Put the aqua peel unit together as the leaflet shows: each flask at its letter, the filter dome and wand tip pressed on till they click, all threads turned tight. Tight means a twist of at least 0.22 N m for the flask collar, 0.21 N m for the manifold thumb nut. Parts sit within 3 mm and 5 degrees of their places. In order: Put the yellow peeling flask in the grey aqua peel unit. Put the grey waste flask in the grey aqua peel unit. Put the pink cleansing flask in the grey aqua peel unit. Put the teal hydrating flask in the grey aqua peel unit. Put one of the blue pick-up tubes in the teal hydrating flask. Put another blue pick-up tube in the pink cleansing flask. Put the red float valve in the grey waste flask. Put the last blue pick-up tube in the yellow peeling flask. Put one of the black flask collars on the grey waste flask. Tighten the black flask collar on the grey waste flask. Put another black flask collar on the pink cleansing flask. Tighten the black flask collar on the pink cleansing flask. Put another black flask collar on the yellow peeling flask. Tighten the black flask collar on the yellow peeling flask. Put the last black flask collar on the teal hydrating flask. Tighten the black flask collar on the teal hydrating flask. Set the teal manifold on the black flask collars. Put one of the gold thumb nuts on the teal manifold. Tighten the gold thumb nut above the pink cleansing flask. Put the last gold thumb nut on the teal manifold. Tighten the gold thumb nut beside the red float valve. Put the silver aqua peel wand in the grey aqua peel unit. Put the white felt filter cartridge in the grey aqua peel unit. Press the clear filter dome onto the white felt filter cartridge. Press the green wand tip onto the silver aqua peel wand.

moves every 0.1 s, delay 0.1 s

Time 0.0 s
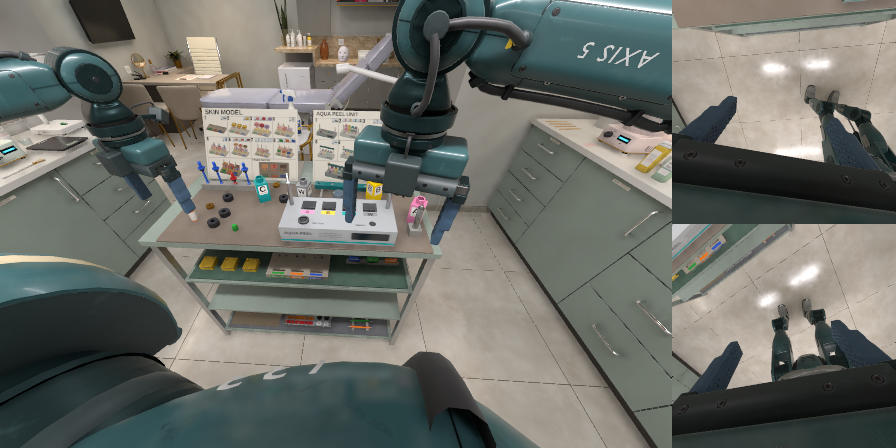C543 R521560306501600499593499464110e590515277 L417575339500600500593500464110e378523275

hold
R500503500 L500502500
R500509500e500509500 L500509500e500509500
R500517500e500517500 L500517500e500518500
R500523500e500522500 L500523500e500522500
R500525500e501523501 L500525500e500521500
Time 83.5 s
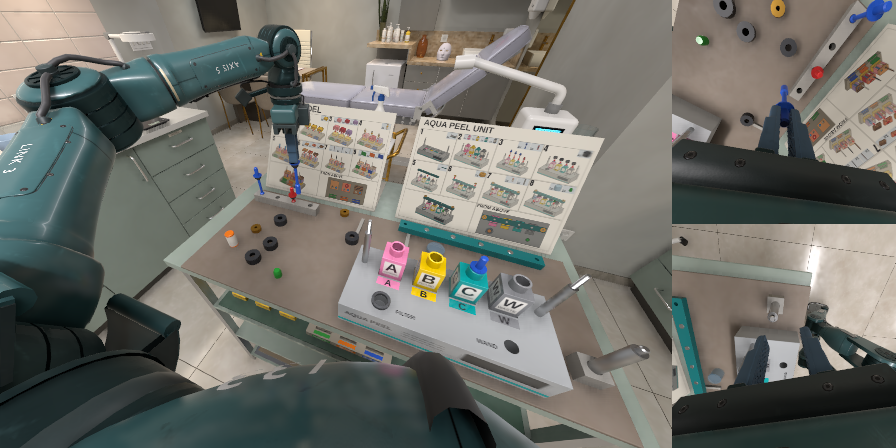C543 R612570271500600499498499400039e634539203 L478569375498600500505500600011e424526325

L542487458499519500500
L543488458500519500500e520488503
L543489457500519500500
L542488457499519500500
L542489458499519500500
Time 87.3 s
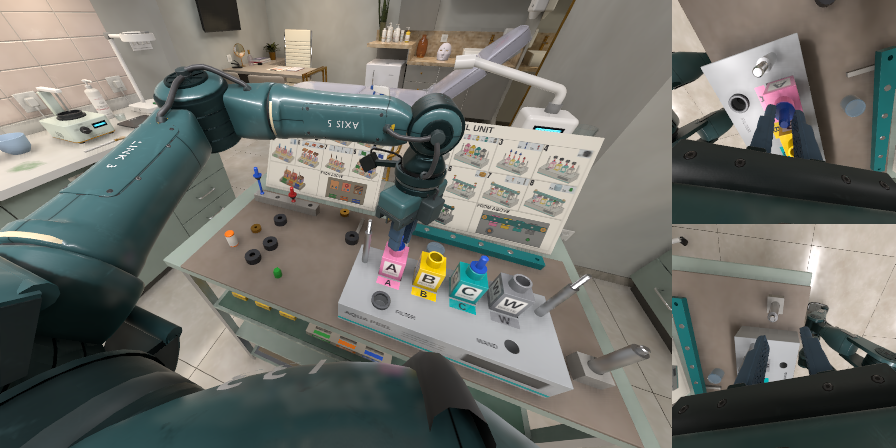C543 R612570271500600499498499400039e634539203 L531585320498600500579501562023e457528329

L500493500500499499500
L500482500500498499500
L494472506499494499509
L484465518497487498500
L474470530497481496500
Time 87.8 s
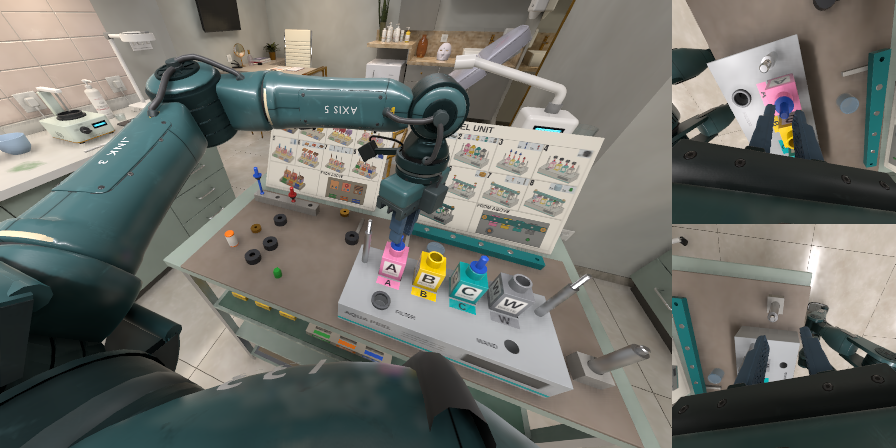C543 R612570271500600499498499400039e634539203 L530578321499600500576501565023e456525329

L466484538497479495500e459497498
L462498543496479495500
L461506544497480496500
L461510544498480496500
L462512544498479495500
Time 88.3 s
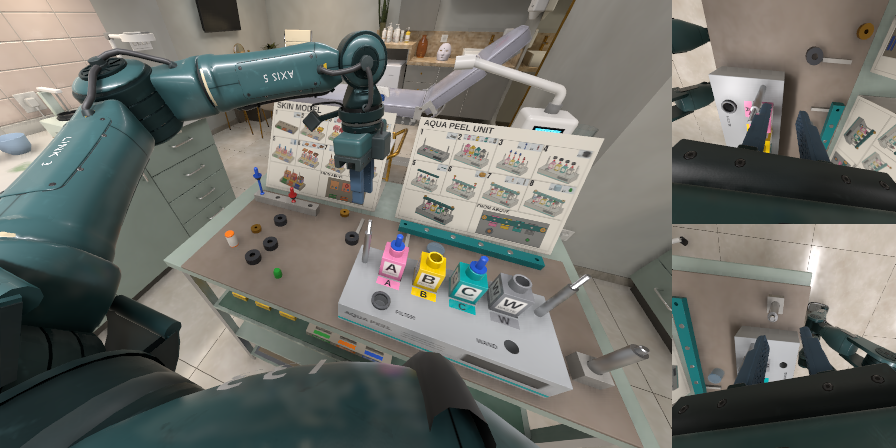C543 R612570271500600499498499400039e634539203 L515570339508600495550500586032e435526328

L462515544498479495500
L462516544499479495500
L463517544500480495500
L463518544500480495500e480509492
L463519544500479495500
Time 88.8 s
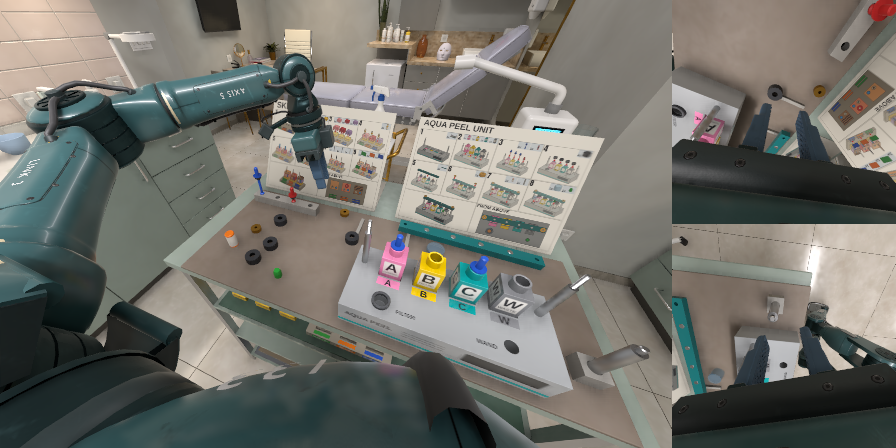C543 R612570271500600499498499400039e634539203 L493579365520598498510500599032e420533324

L463519543501479495500
L464522542502480495500
L465524542502480495500
L472525533501483496500
L483525520501488497500
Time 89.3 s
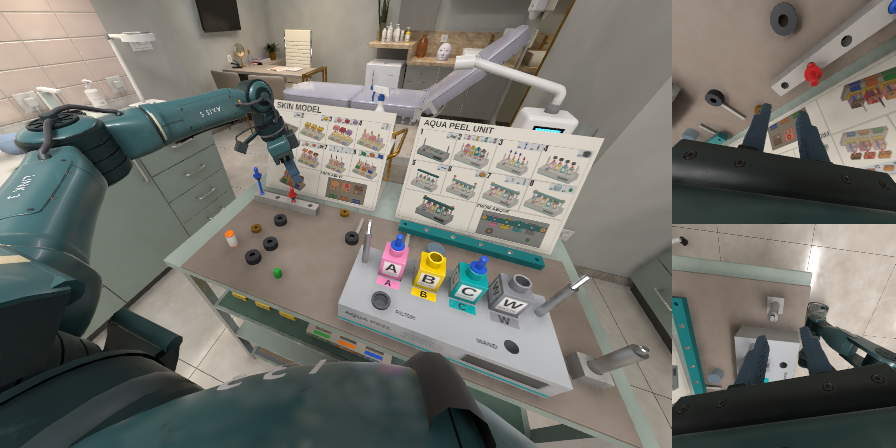C543 R612570271500600499498499400039e634539203 L473590388528596508472500596032e414539322

L494519509502494498500
hold
L500501500
hold
hold
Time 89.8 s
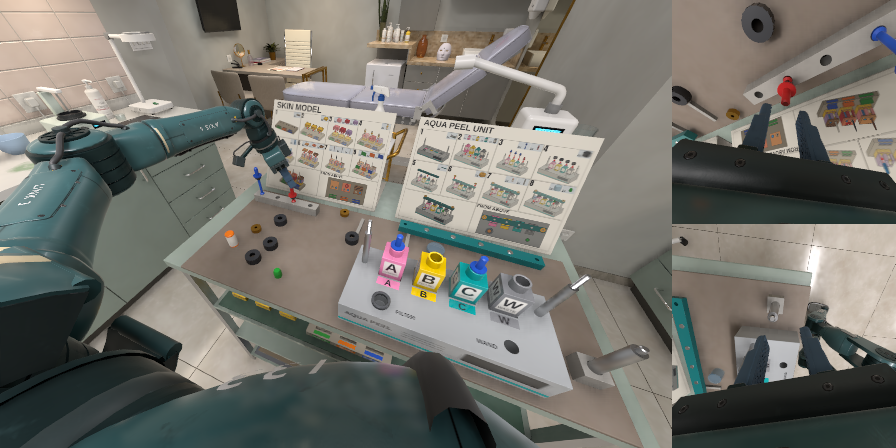C543 R612570271500600499498499400039e634539203 L468598394530594513461500592032e413543322

L501506500
L502512500
L501517500
L500517501
L500514501500499500500
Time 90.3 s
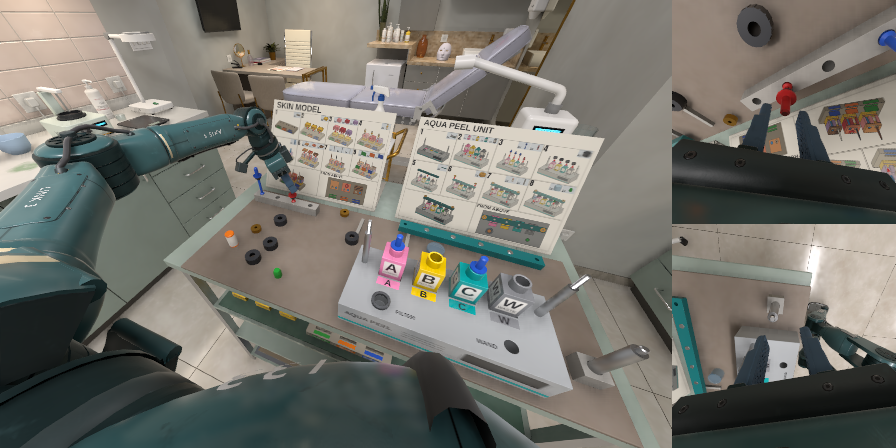C543 R612570271500600499498499400039e634539203 L469603394530594513461500592032e414545322

L500508500
hold
L500501500
L500501500500500500475
hold
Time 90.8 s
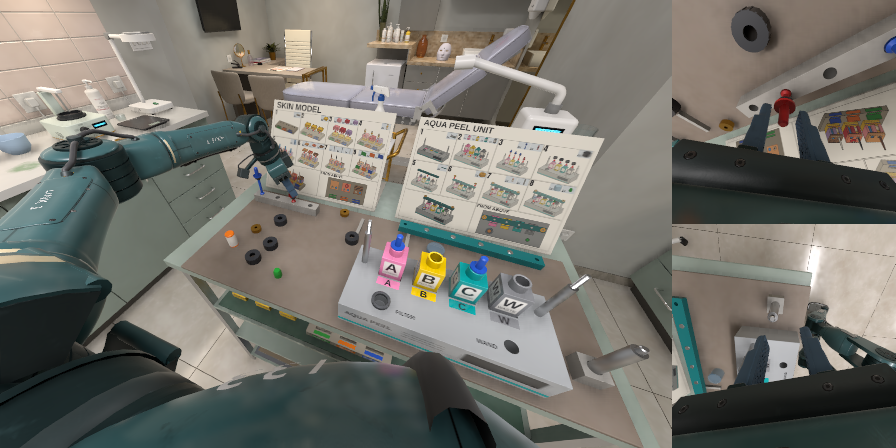C543 R612570271500600499498499400039e634539203 L469607394530594513461500592032e414546322

hold
hold
hold
hold
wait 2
L500487500
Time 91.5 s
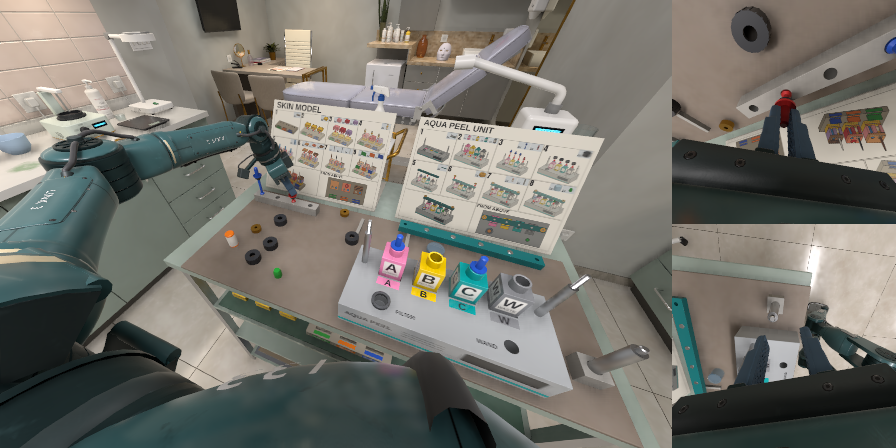C543 R612570271500600499498499400039e634539203 L469607394530594513461500592011e414546322

L502474499500501500500
L509460493500505500500
L517454486500508500500e500480499
Re500499498 L527457477500510500500
L536465470499511500500
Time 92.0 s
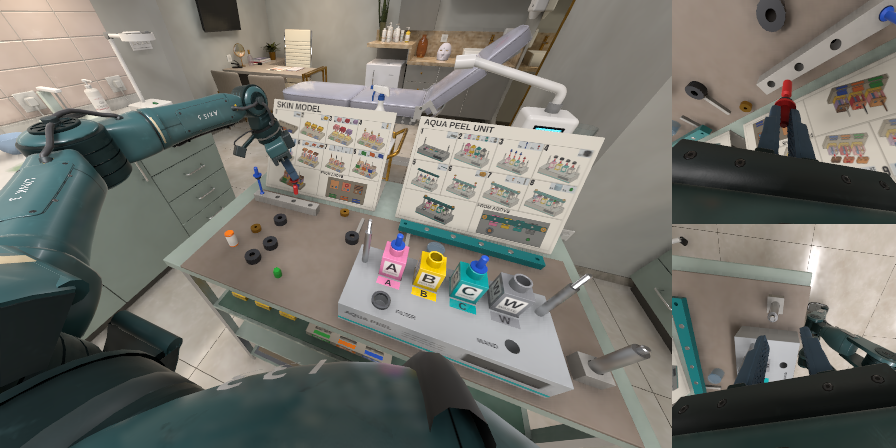C543 R612570271500600499498499400039e634538203 L472591391531594512467499594011e413540322

L542472466499512500500
L544478464499512500500
L545480463500512500500
L546482462500512500500
L546484462499511500500
